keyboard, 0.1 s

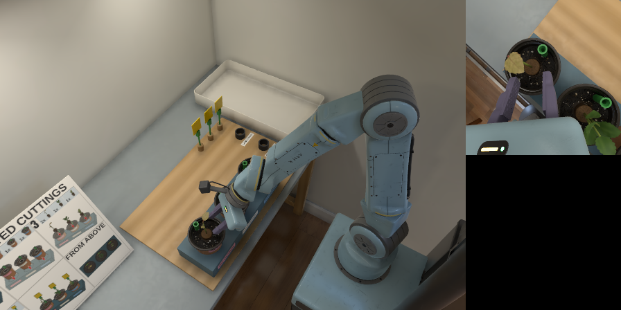R -82 850 470, -65 74 -18, -28 -2 96, 37. Base. Camera 1797, -3 78 62, 100 4 0

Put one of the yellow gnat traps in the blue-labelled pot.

> d1 r4 w4 q1 l1
